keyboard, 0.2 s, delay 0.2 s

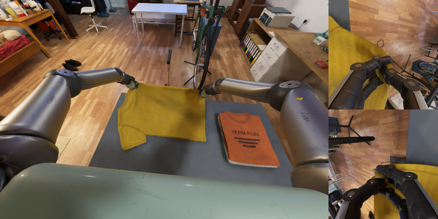R 313 672 635, 5 79 61, -7 61 -79, 0, tips 0 -6 143, 23 -4 143, 0 11 148, -23 -7 144. L -251 654 714, 6 79 62, 8 -62 78, 0, tips 0 2 144, 23 6 142, 0 -15 149, -23 0 145. Base. Head 5 55. Camera 734, 0 82 57, 100 0 0

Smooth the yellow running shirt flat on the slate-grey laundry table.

R> f6 w4 k1 j1 z39 thumb 0 -24 4 index 0 21 2 middle 0 19 2 ring 0 24 1
